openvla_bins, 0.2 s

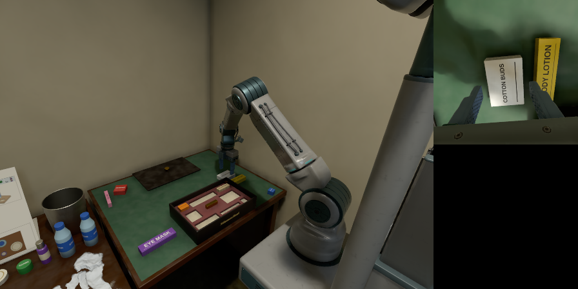R 50 127 1145, -2 91 41, 69 31 -66, 65. Base. Camera 638, 2 -91 -41

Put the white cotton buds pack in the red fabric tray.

128 135 131 128 128 128 150 128 128 128
